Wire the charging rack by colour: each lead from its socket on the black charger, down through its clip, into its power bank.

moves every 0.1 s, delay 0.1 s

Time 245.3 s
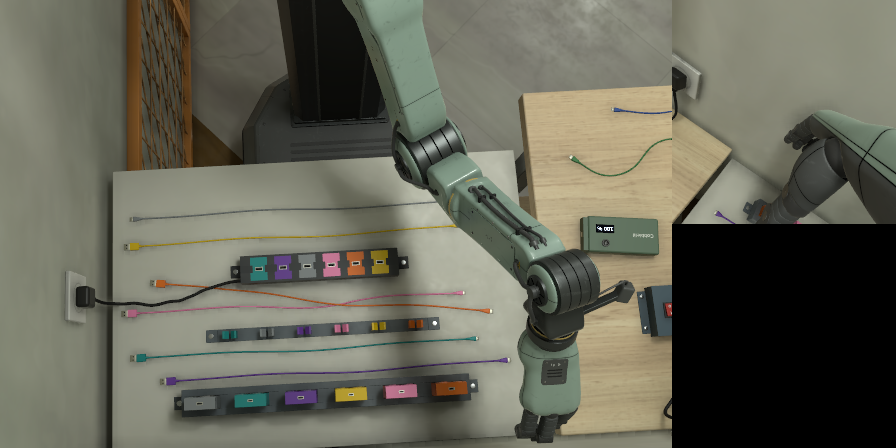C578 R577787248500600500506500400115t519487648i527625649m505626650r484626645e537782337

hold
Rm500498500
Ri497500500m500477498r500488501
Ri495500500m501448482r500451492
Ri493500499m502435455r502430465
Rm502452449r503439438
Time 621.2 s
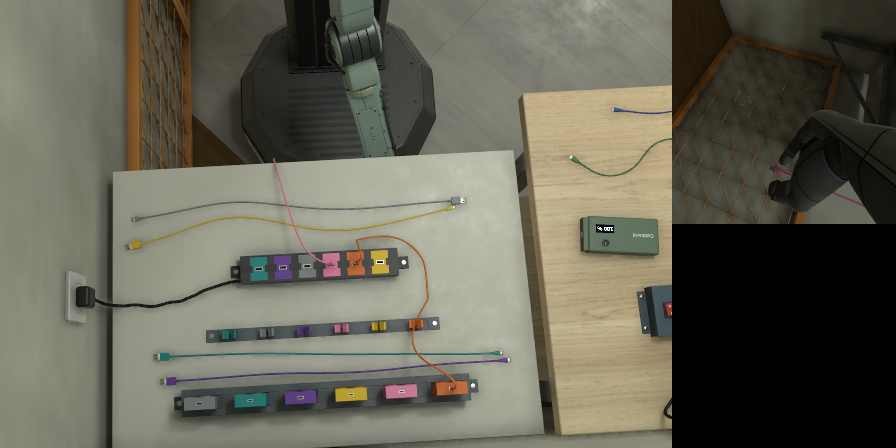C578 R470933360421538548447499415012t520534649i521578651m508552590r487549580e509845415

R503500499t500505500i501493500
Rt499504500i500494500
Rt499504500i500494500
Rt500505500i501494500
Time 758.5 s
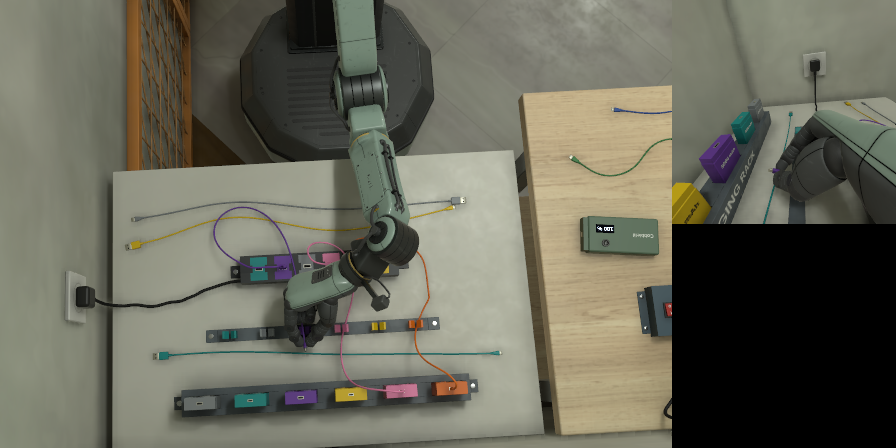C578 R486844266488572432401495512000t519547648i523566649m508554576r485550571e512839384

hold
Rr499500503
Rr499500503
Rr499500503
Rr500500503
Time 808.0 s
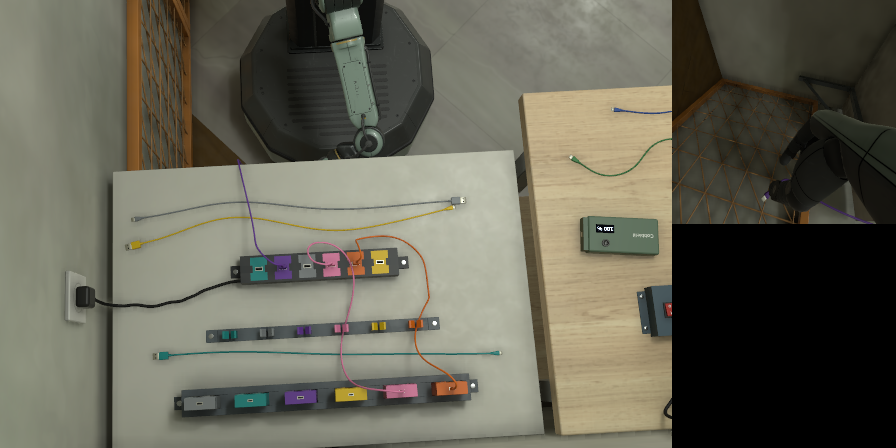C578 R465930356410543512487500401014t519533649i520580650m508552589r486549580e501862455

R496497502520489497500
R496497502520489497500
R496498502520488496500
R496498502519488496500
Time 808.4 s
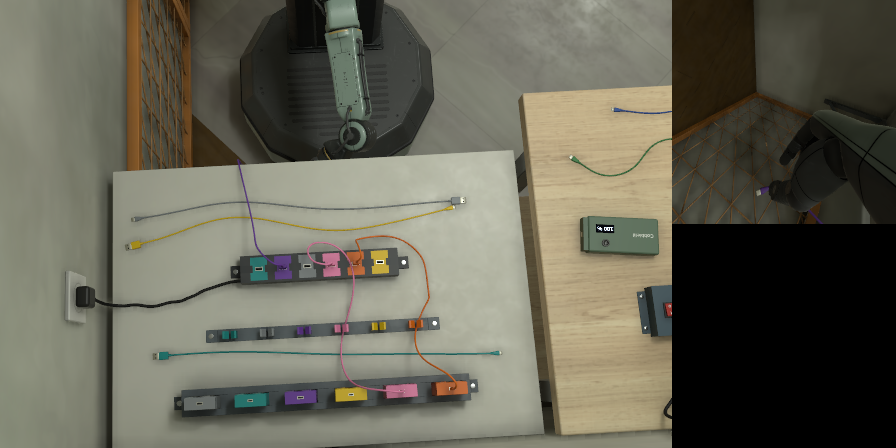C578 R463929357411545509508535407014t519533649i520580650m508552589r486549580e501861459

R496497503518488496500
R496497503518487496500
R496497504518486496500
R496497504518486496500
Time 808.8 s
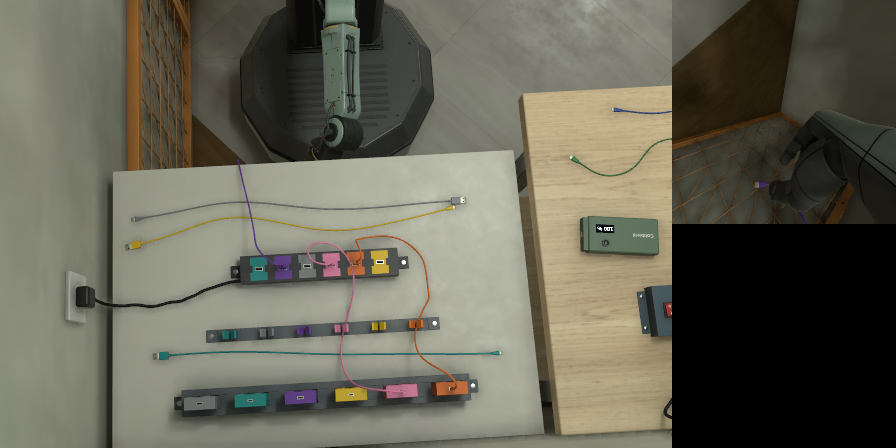C578 R462928358412548505525555420014t519533649i520580650m508552589r486549580e503861460

R496497505518485496500
R496496505518484496500
R496497504516486496500
R496498502511490497500
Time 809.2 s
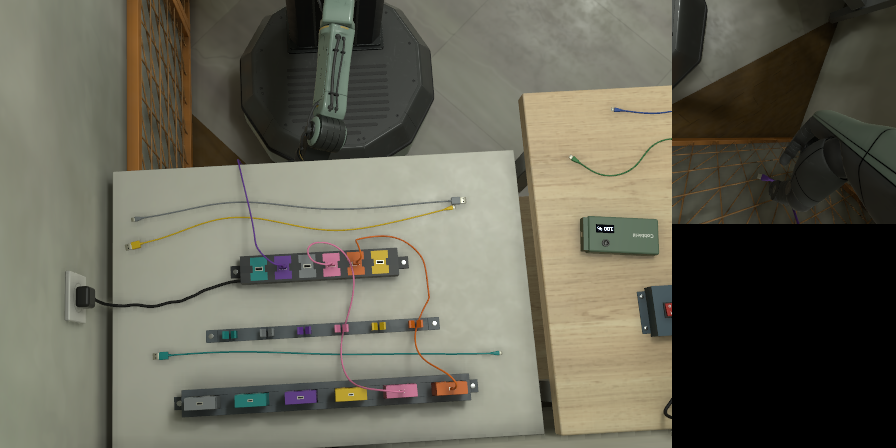C578 R460927360416554497547572449014t519533649i520580650m508552589r486549580e504861457

R498499502506494498500
R499499501
hold
hold
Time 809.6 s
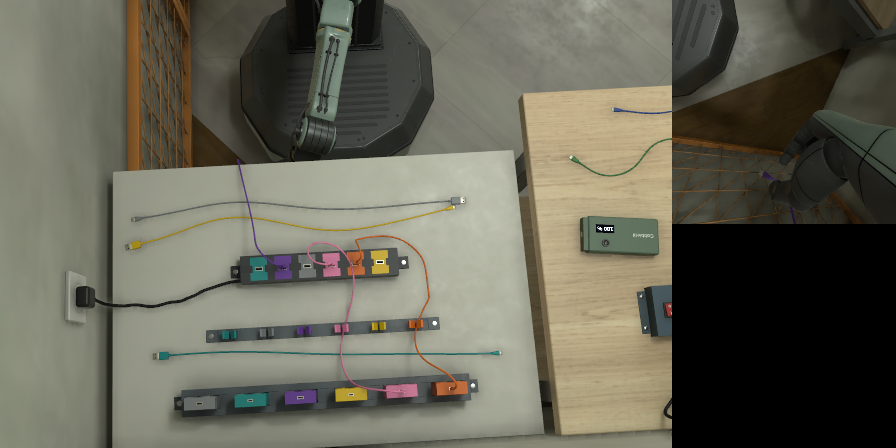C578 R459927360417555495551573455014t519533649i520580650m508552589r486549580e504861456

hold
R498502500
R495504500500501500500
R491507499499503500500
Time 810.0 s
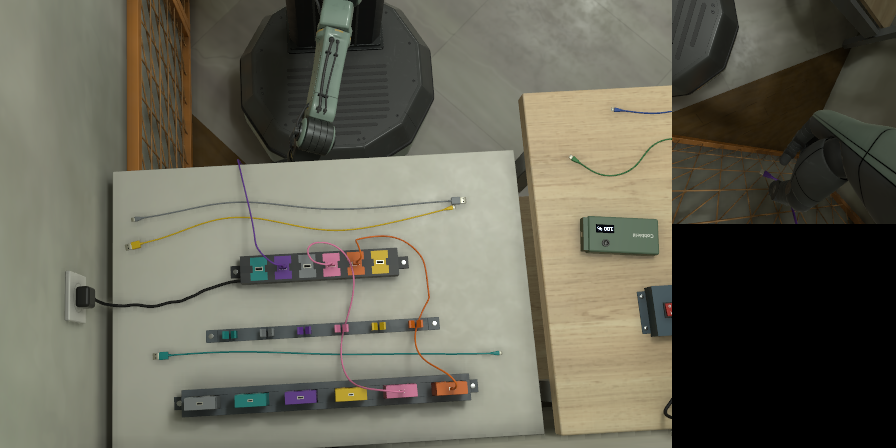C578 R458928360417555497551573455014t519533649i520580650m508552589r486549580e504862455

R489509498498503499500
R489508499498502499500
R491507500
R494505500500501500500
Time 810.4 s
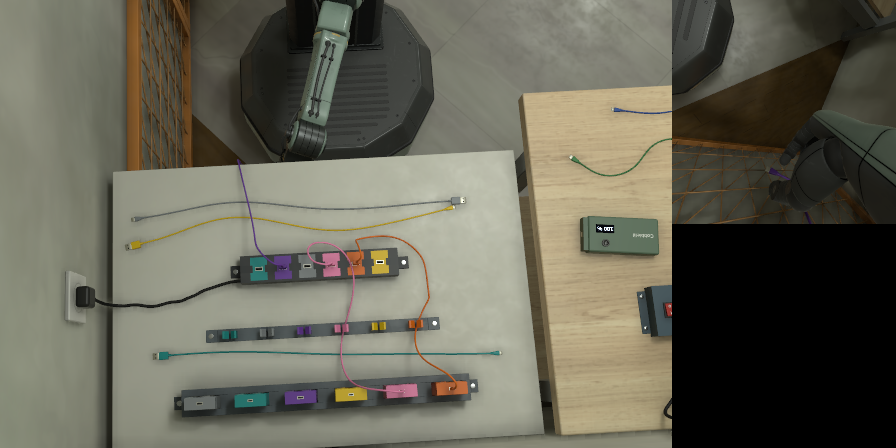C578 R454931360417556498550572452014t519533649i520580650m508552589r486549580e504862454

R497503500
hold
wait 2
Rt500504500i500497500
Rt501506500i501495500
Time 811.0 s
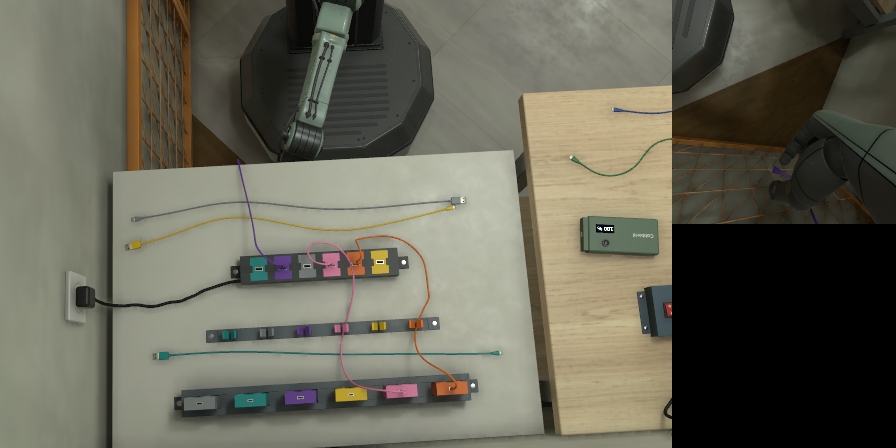C578 R453932360417556499550572451013t519533649i520580650m508552589r486549580e504862453

hold
Rt500505500i500495500
Rt500504500i500495500
Rt499504500i500495500
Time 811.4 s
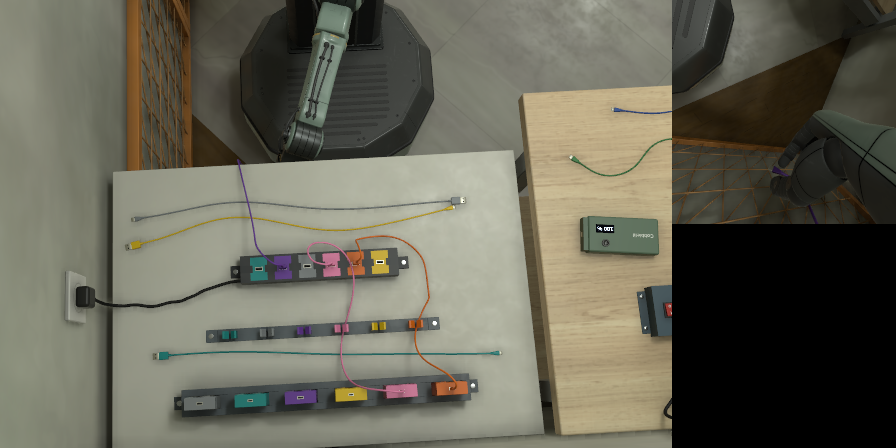C578 R453932360417556499550572451004t520540649i521573650m508552590r486549580e504862453

Rt500505500i501495500
Rt500505500i501495500
Rt500505500i500495500
Rt500505500i500495500
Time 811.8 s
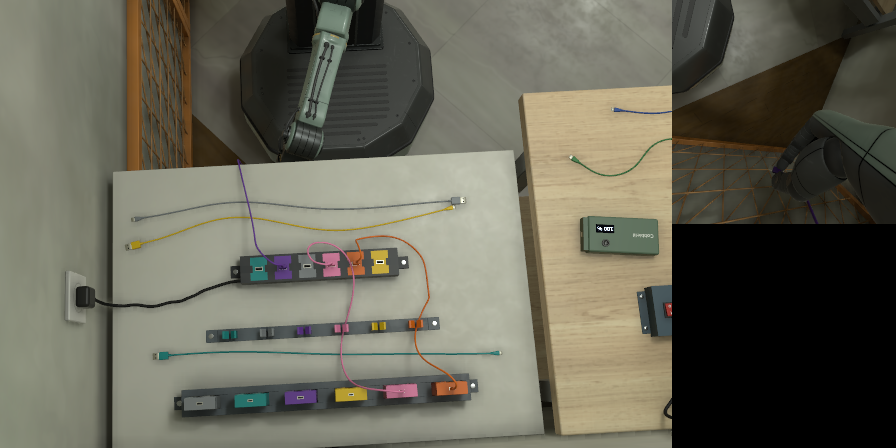C578 R453932360417556499550572451000t519545649i522568651m508552590r486549580e504862453

Rt500503499i500497499
Rt501508497i501492497m500500497r500500497
Rt502513495i503487495m500499496r500500496
Rt502514495i503487495
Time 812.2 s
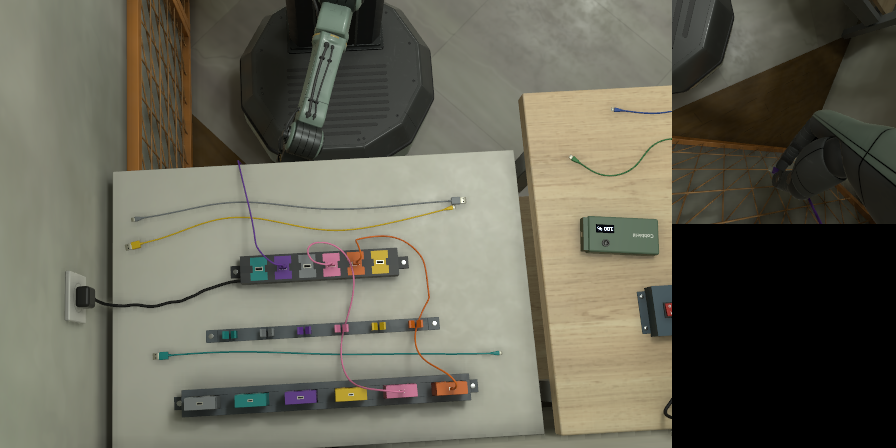C578 R453932360417556499550572451000t520547648i522567650m508552587r486549577e504862453

Ri502486495m500500496r500500497
Rm500500496r500500497
Rm500500496r500500497
Rm500500496r500501497
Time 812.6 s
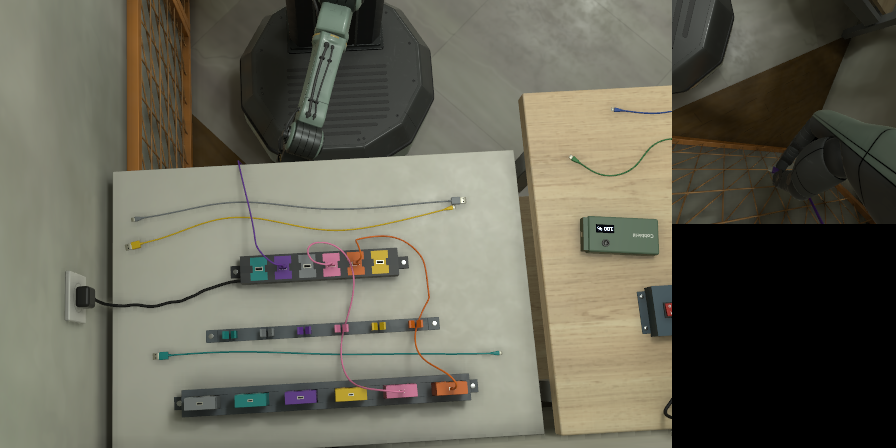C578 R453932360417556499550572451000t519547648i522566650m508551582r486549573e504862453

Rm500500496r500501497
hold
Rm500501497r500501497
hold
hold
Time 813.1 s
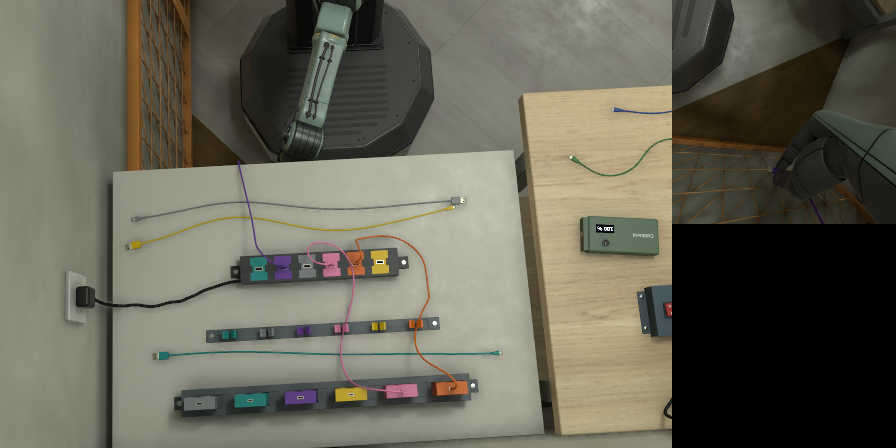C578 R453932360417556499550572451000t519547648i522566650m508553577r486550569e504862453

Rm500501498r500501498
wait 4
R500501499497502501500
R500501498494504502500
R500502498491507504500
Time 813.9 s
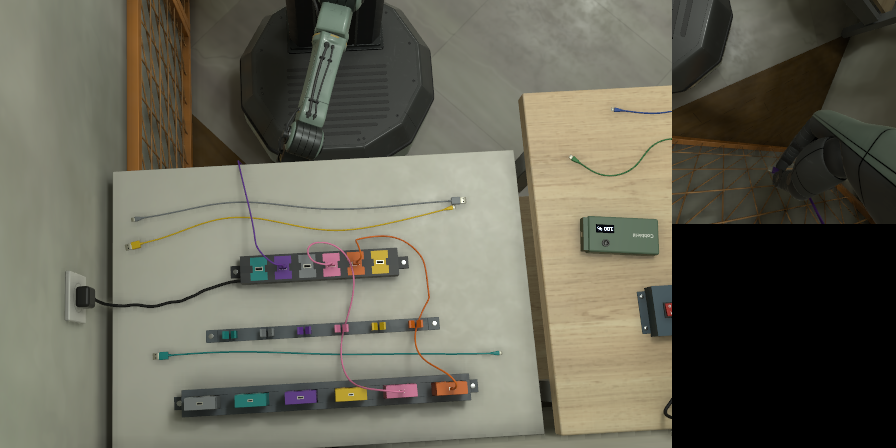C578 R453932359416555499547570447000t519547648i522566650m508554576r486551567e504862454

R501503497488509505500
R501504497485510506500
R501504497483511506500
R501504498484510506500
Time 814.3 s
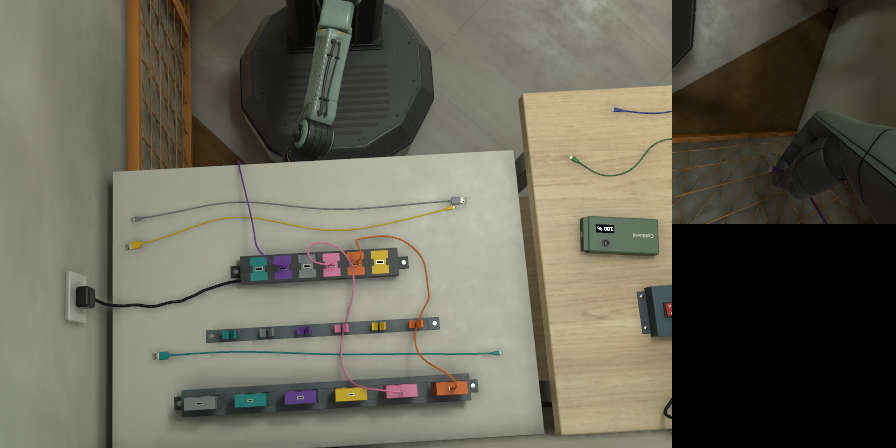C578 R453933358412548501533562429000t519547648i522566650m508554576r486551567e504861458

R501503497484509506500
R501503497484508506500
R501503498484507506500
R501503499484506505500
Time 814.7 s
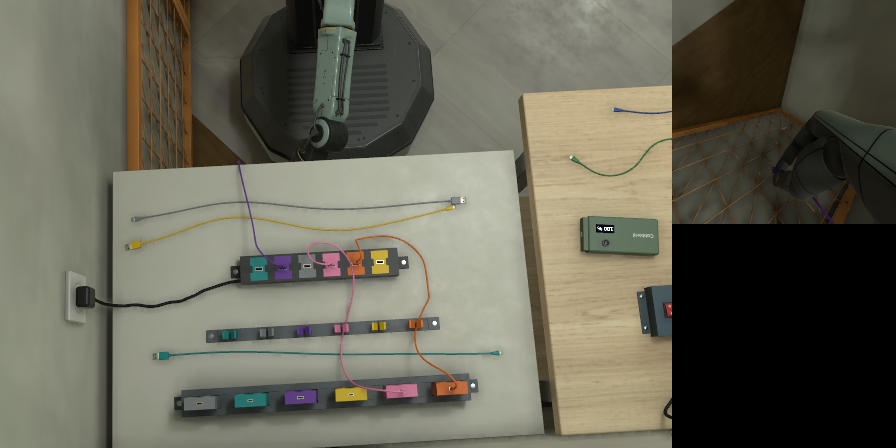C578 R453935357409540503517545412000t519547648i522566650m508554576r486551567e503861459

R501503499484506504500
R501502500483505504500
R501501500482503503500
R500501501482502502500
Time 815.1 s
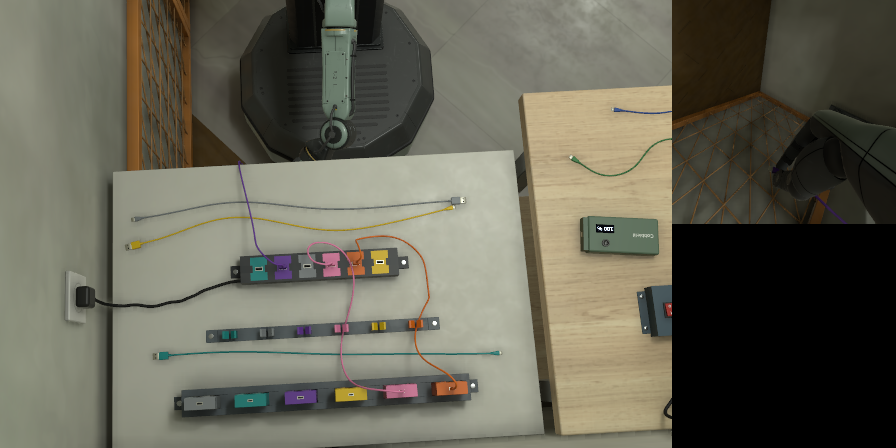C578 R453935357406535501507522403000t519547648i522566650m508554576r486551567e503861459

R500501502481502501500
R500501503482501501500
R501502502486500500500
R501503501490499500500
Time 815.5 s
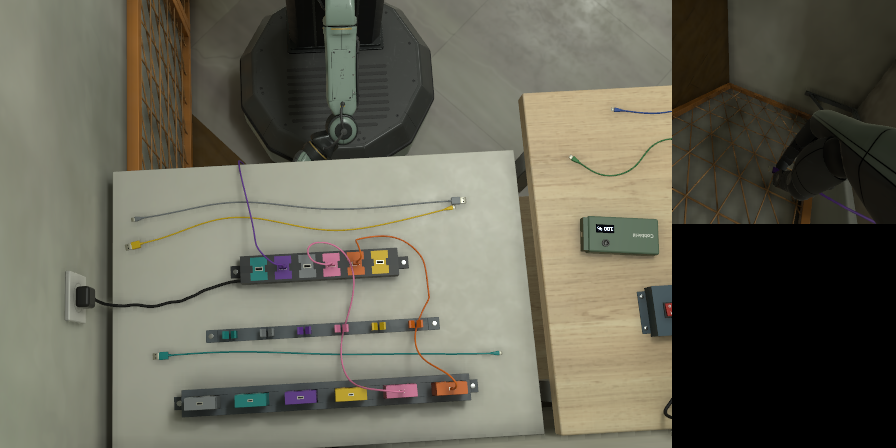C578 R453936357406533494505495400000t519547648i522566650m508554576r486551567e502861459

R500503501495499500500
R499503501
R500503500
R500502499
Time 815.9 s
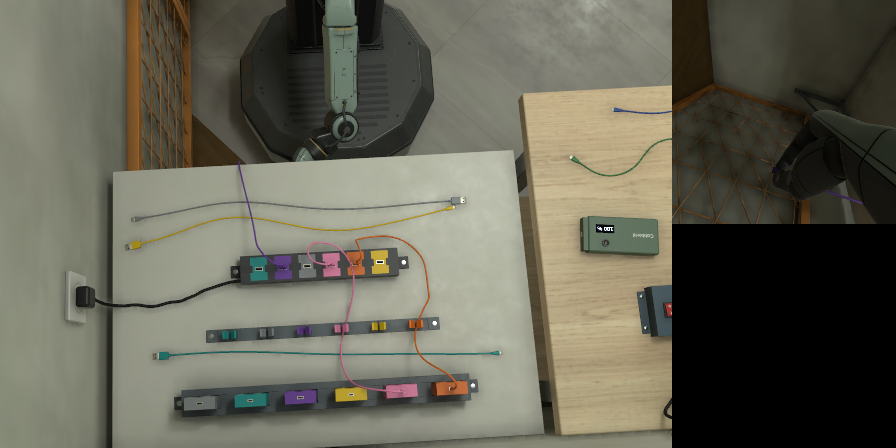C578 R453937358406532491506489401000t519547648i522566650m508554576r486551567e502861458

R500501500
hold
hold
hold
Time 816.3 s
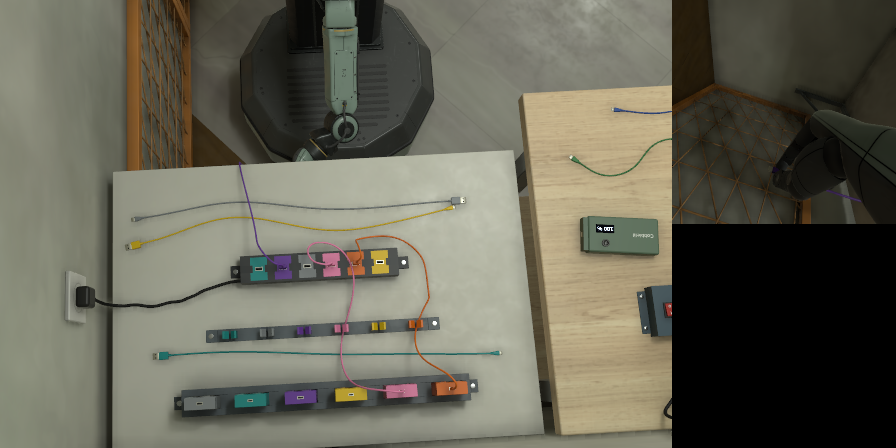C578 R453938358406532491506489401000t519547648i522566650m508554576r486551567e502861458

R500502501497500501500
R500504502494500502500
R500506503491500503500
R500507504489501504500
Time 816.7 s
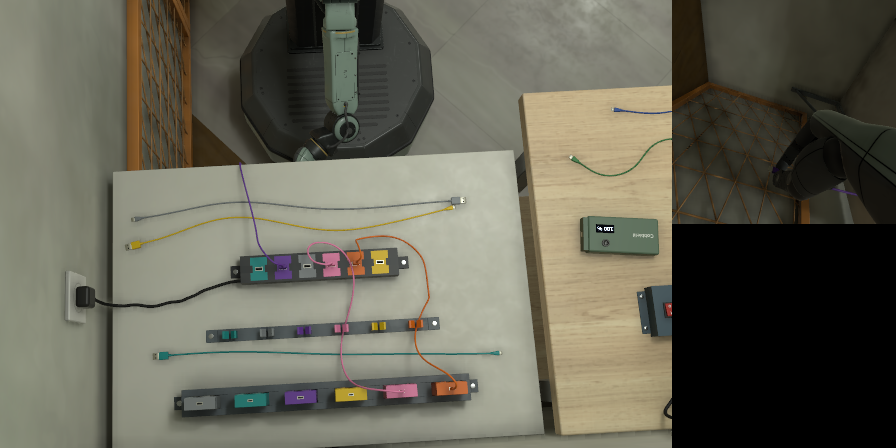C578 R453939359405528488506478403000t519547648i522566650m508554576r486551567e502862455

R500507504489500504500
R500507504490500504500
R500507503491500503500
R500505502492500503500
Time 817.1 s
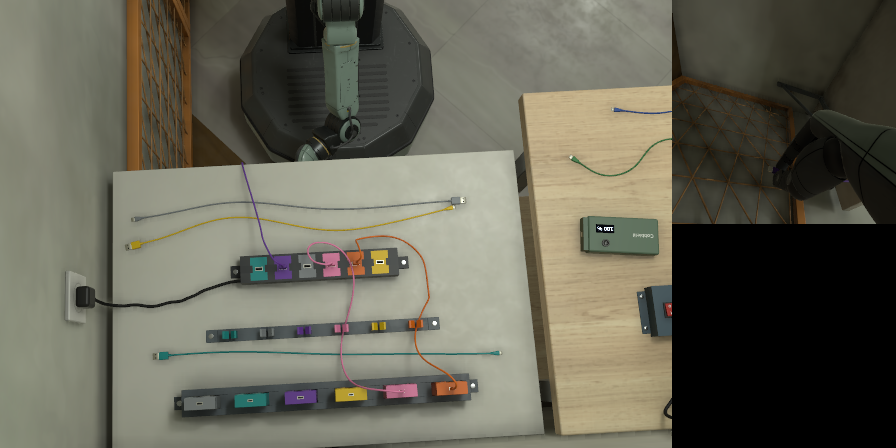C578 R453942360404521484508465407000t519547648i522566650m508554576r486551567e503862442

R499503502495501502500
R500501500498501501500
R500500500
hold
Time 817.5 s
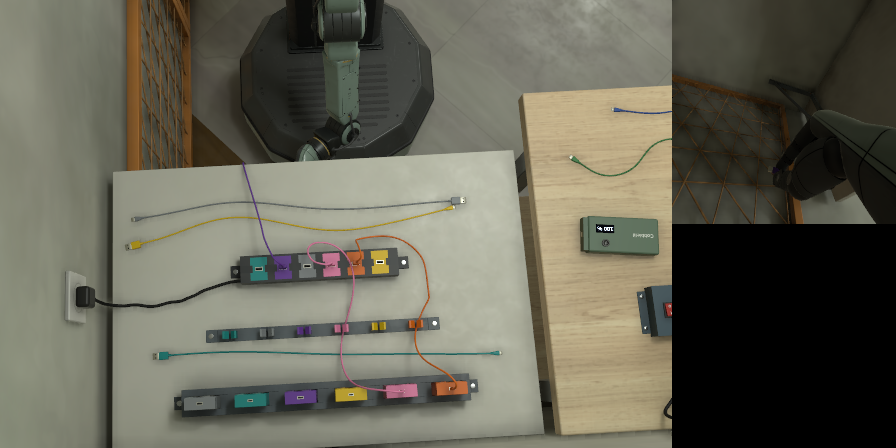C578 R453942360403518483509461408000t519547648i522566650m508554576r486551567e503861434

hold
hold
R500500500501500499500
R500499499503501498500t504513496
R500496498506501498500
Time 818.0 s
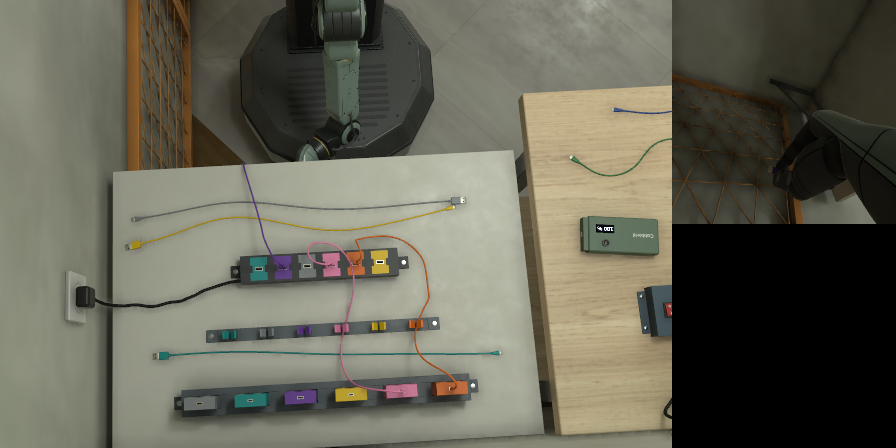C578 R453942360403520484507463407000t519547648i522566650m508554576r486551567e503861438

R500493497508501497500
R500492497509501496500
R500491496510502496500
R500491496512502496500
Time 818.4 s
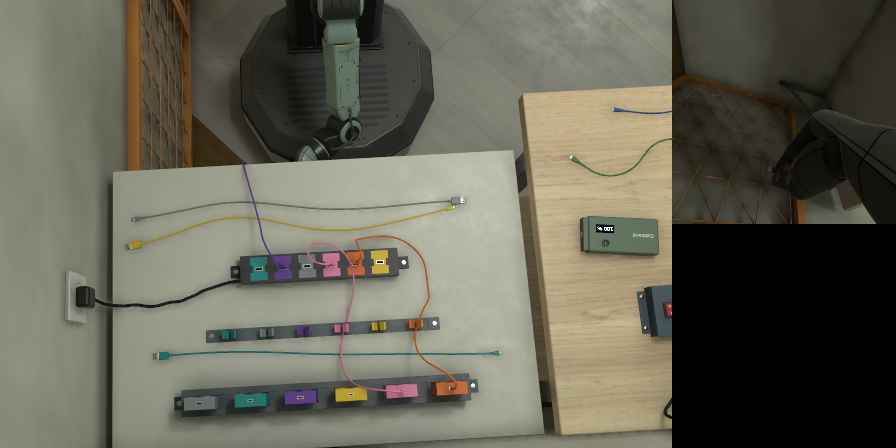C578 R453939359404527490503476403000t520547649i522566650m508554576r486551567e502862451

R500492496511501496500
R500494497508501497500
R501496499504501498500
R501498499501500499500
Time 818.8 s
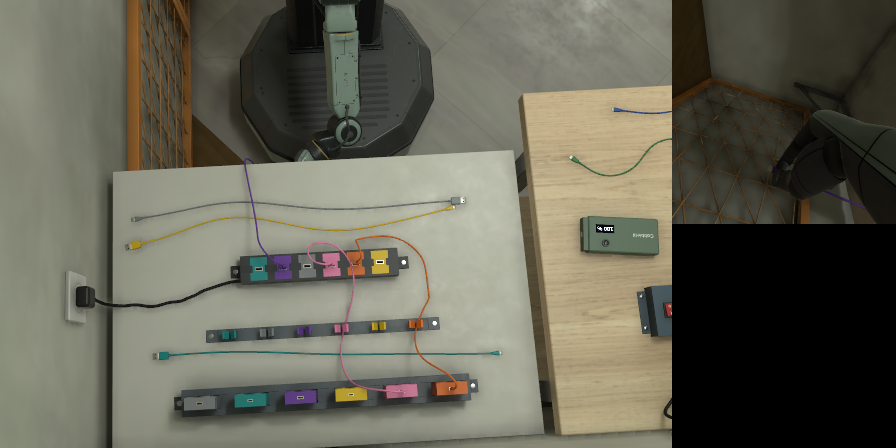C578 R453937358405532496500488401000t520547649i522566650m508554576r486551567e502861456

hold
hold
Rt502512496i502487495
Rt501505498i501494498
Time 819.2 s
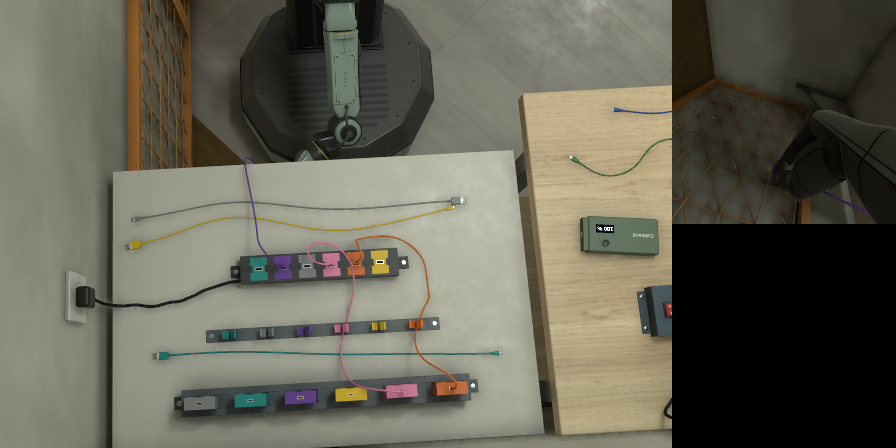C578 R453937358406533496501489401000t520546649i522566650m508554576r486551567e502861456

Rt500499500i500501500
hold
Ri500501500
Rt500499500i500501500
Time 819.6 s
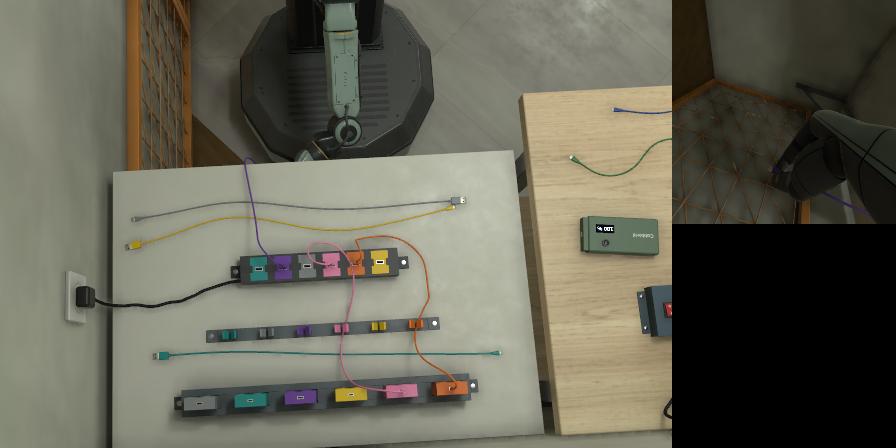C578 R453937358406533496501488401000t520545649i522568650m508554576r486551567e502861456

Rt501498500i500502500
Rt500494500i499506500m500500502r500499502
Rt500491500i499508500r500498506
Rt499490500i498509500m500499508r500499506
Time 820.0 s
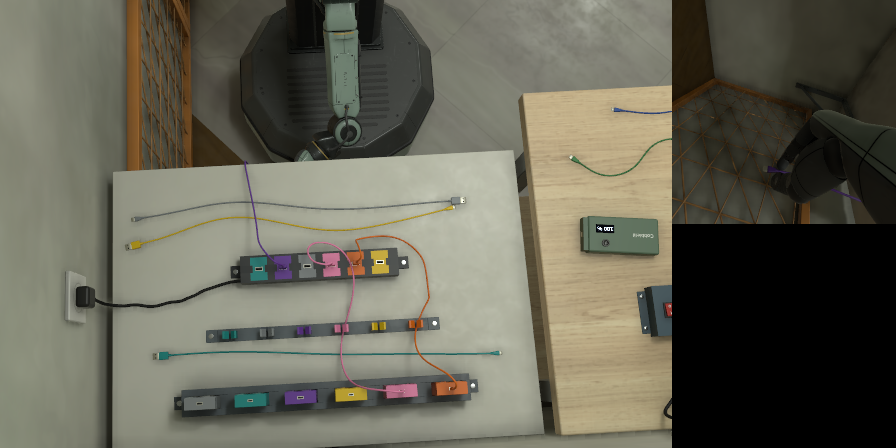C578 R453937358406533496501488401007t520538649i521575650m508553577r486550571e502861456

Rm500499505r500499507
Rm499499509r500499506
Ri500501500r500499505
Rm500500506r500499503
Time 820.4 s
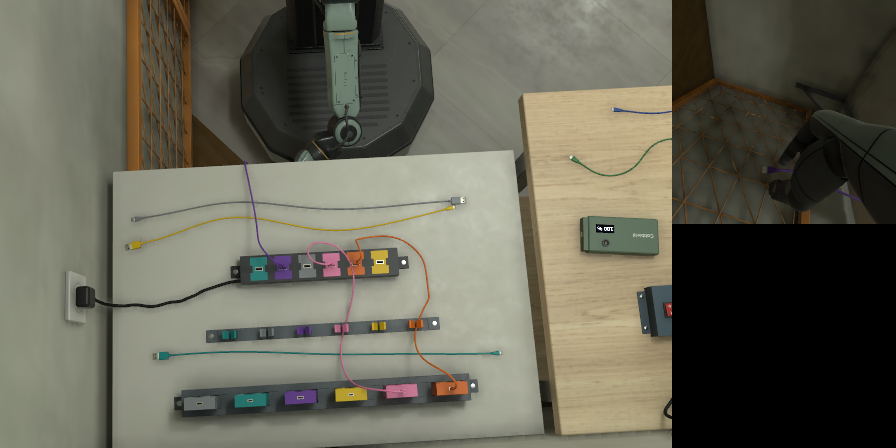C578 R453937358406533496501488401014t519533649i520580650m508552587r486549578e502861456

Rr500500502
hold
hold
hold
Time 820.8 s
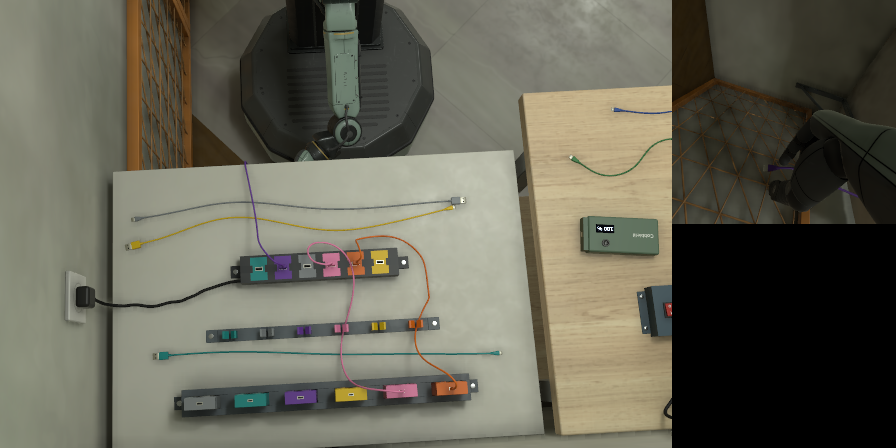C578 R453937358406533496501488401014t519533649i520580650m508552589r486549580e502861456

hold
hold
hold
hold
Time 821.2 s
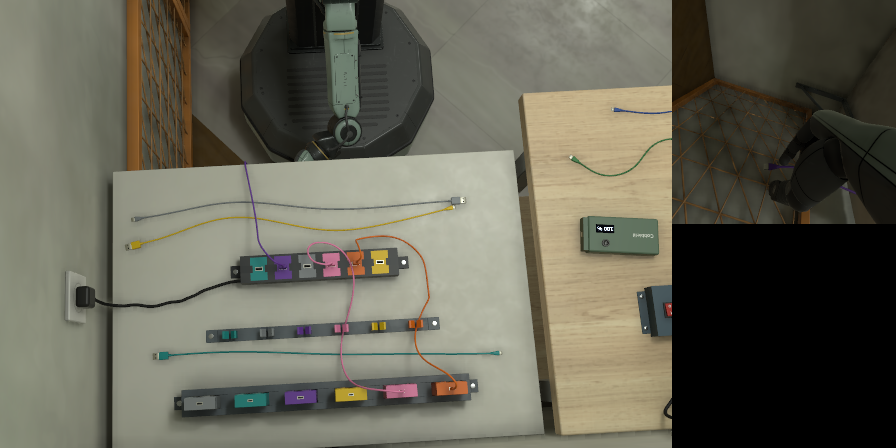C578 R453937358406533496501488401014t519533649i520580650m508552589r486549580e502861456

hold
hold
hold
hold
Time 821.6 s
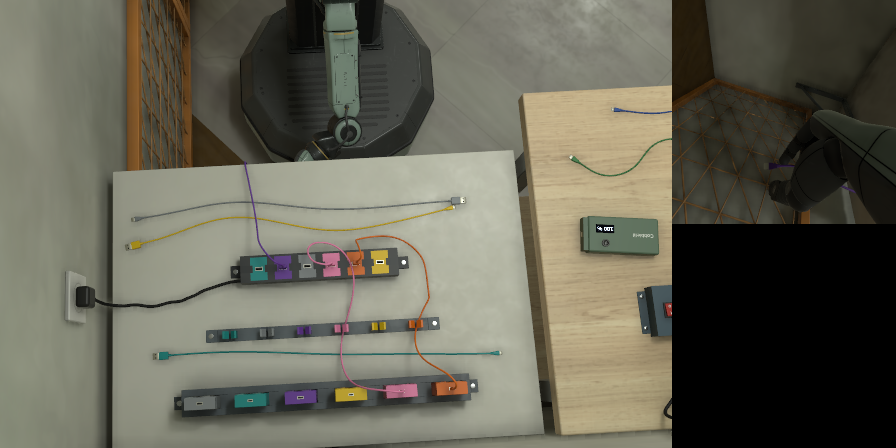C578 R453937358406533496501488401014t519533649i520580650m508552589r486549580e502861456

hold
hold
hold
hold
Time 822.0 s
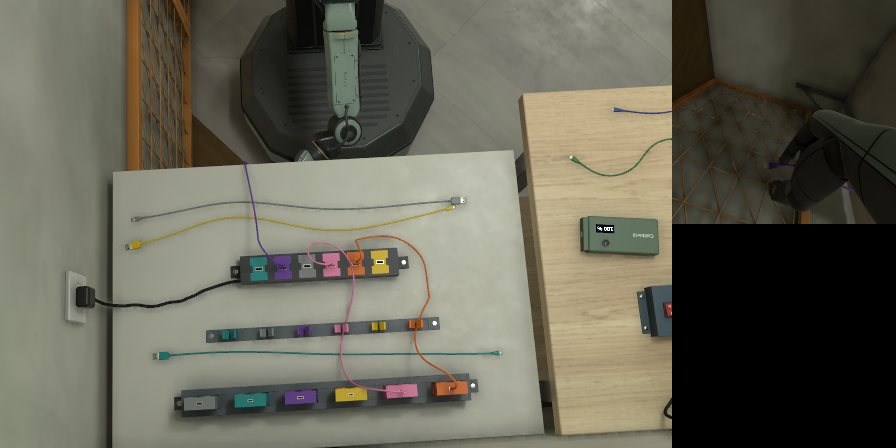C578 R453937358406533496501488401014t519533649i520580650m508552589r486549580e502861456

hold
hold
R502499500
R505498500
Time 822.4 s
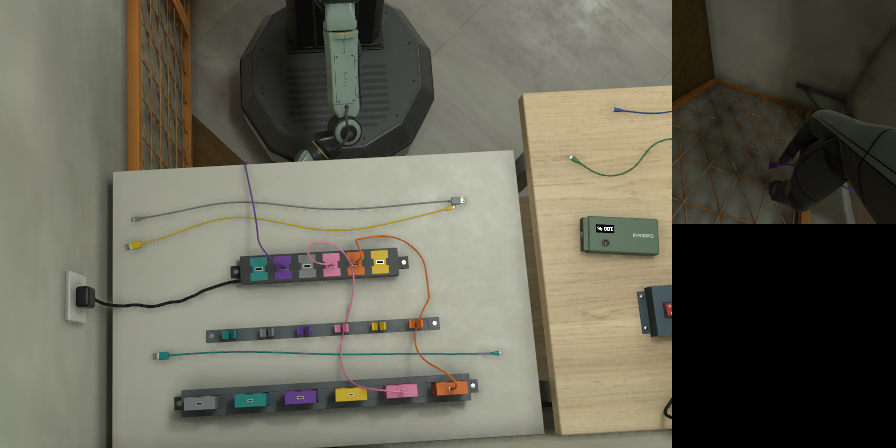C578 R454936358406533496500488401014t519533649i520580650m508552589r486549580e502861456

R509497499
R512496498501501500500
R512495496502505500500
R510494493503509500500
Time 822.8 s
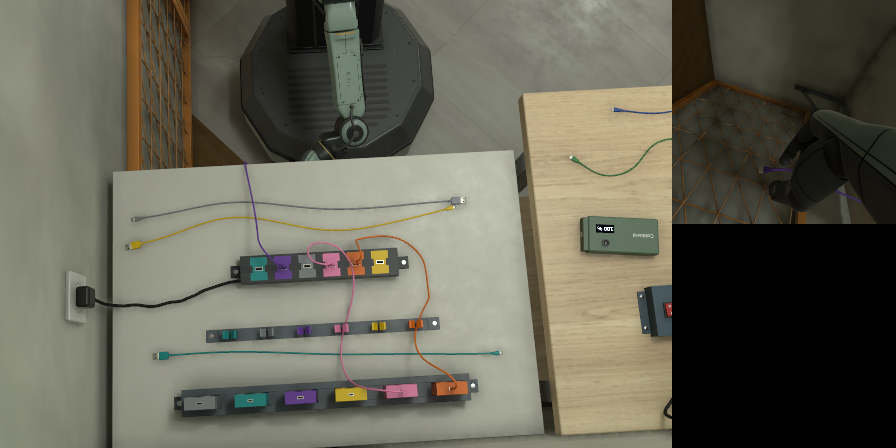C578 R458935357405533499497490401014t519533649i520580650m508552589r486549580e501862455

R508493490504514501500
R506493489506519501500
R505492487507522500500
R504492487508522500500
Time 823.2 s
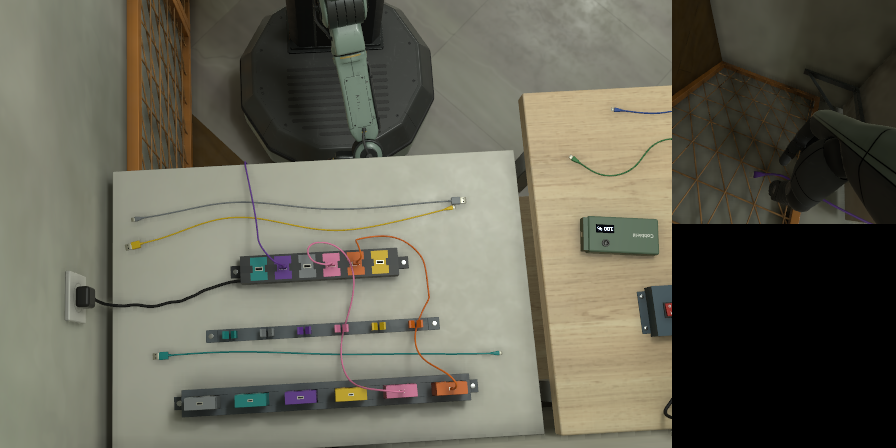C578 R462931353410530530468499405014t519533649i520580650m508552589r486549580e505861437

R503492488508521500500
R503493489506519500500
R502494491504515500500
R501496494503510500500
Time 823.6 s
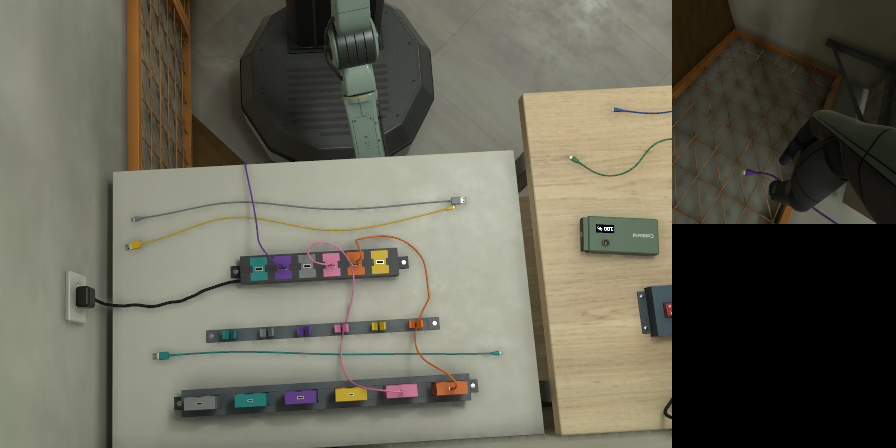C578 R463928350420526554446506416014t519533649i520580650m508552589r486549580e510856414

R500498497502505499500
hold
hold
hold
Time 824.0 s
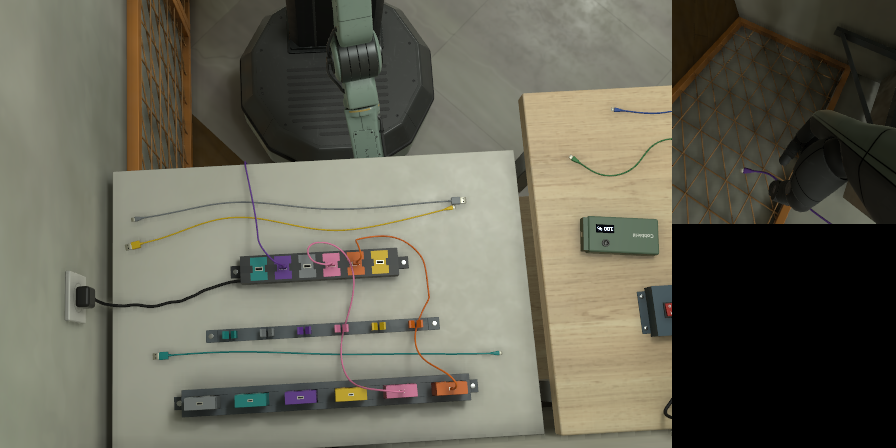C578 R463928350422526556443508418014t519533649i520580650m508552589r486549580e510854410

hold
R500499500
Re499507505
Re498512509
Re498516511
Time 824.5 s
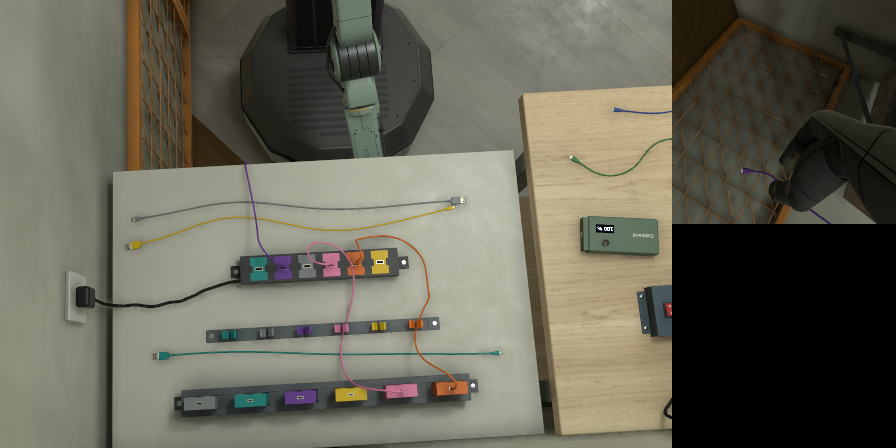C578 R463928350422526556443508418014t519533649i520580650m508552589r486549580e510857412

Re498518511
Re498520511
R500499500500500501500e498522512
Re498523511
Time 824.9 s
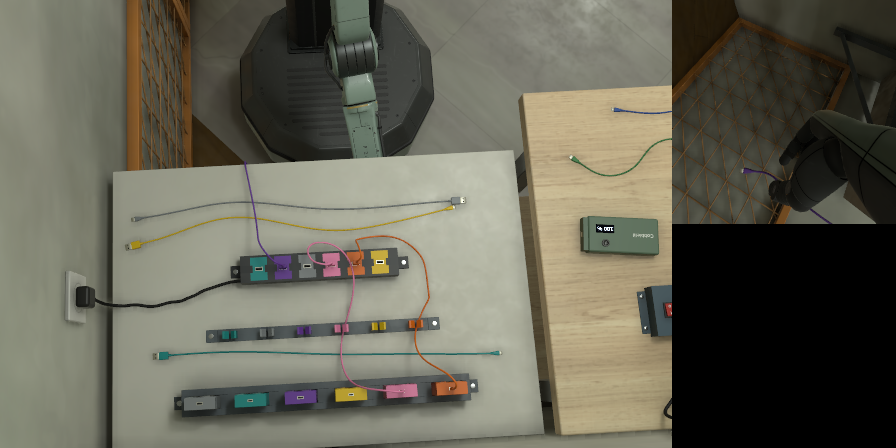C578 R463928349422526556444507418014t519533649i520580650m508552589r486549580e509866417

Re498523511
Re498523510
Re498523509
Re498522508
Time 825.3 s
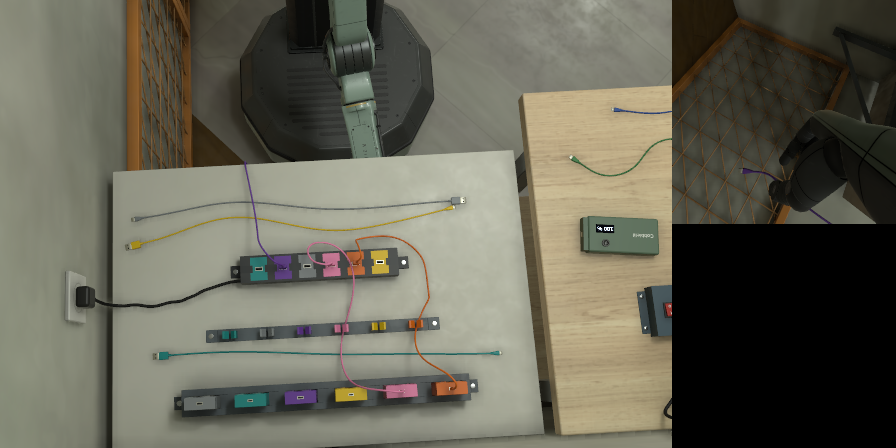C578 R463928350422526556444507418014t519533649i520580650m508552589r486549580e508876422

Re499521506
Re499519505
Re499517504
R500500500e499515503
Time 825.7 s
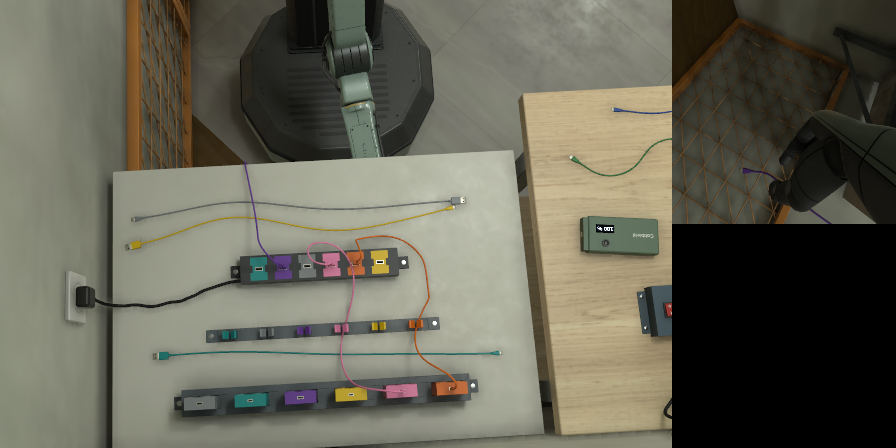C578 R463928350422526556444507418014t519533649i520580650m508552589r486549580e507885424

R500501500e499512502
Re500509501
hold
hold
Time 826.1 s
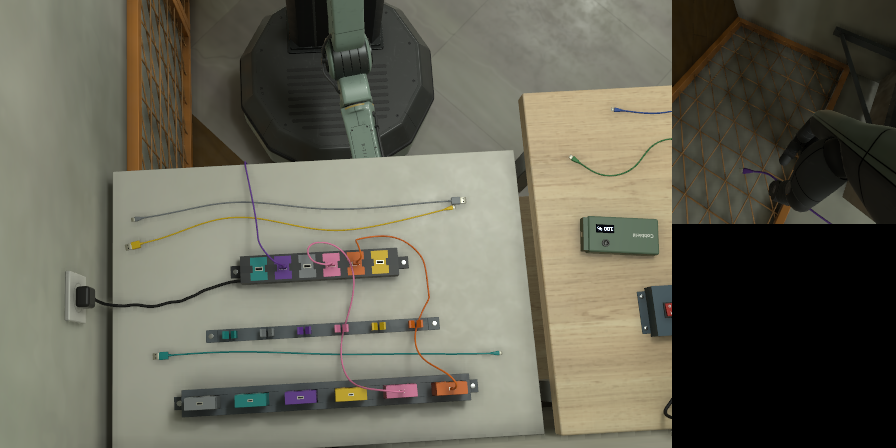C578 R463928350422526556443507418014t519533649i520580650m508552589r486549580e507889425

hold
hold
R498504499502503499500
R496507499504507498500
R493511498506512497500
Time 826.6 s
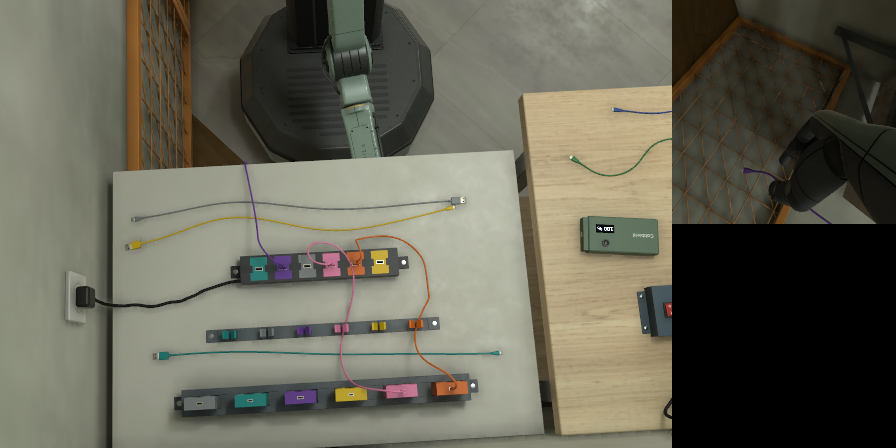C578 R463929349424525559441509420014t519533649i520580650m508552589r486549580e508888421

R491515497508516496500
R492515496508516496500
R493513497507513497500
R493511498506512497500
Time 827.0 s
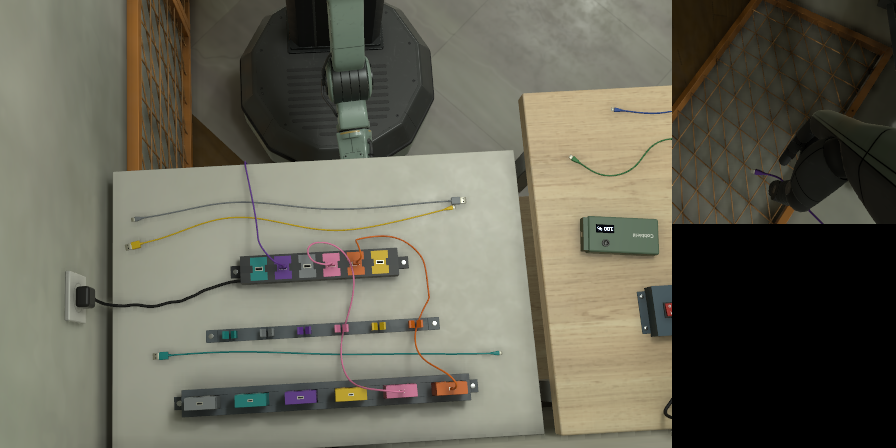C578 R460935349440520578425521437014t519533649i520580650m508552589r486549580e507881402

R494510498505510497500
R495508498504508497500
R497504500502505498500
R499501500
